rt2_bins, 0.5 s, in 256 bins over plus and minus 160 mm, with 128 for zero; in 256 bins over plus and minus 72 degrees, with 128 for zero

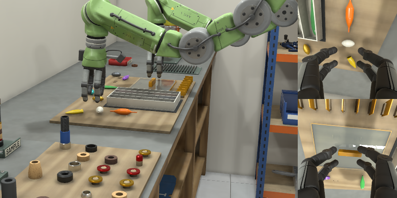R 471 -260 869, 0 0 -100, 0 100 0, 47, tips 18 -31 146, 18 31 147, -18 31 147, -18 -31 147. L 627 114 871, 6 -6 -100, -3 100 -6, 47, tips 18 32 147, 18 -31 146, -18 -32 147, -18 32 147. Base. Camera 320 1562 1262, 9 -96 -26, -99 -10 3

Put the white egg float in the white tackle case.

0 128 128 128 128 128 128 160 128 128 128 128 128 128 128 128 128 128 128 128 127 127 127 128 128 128 161 128 128 128 128 128 128 128 128 128 128 128 128 128 128 128
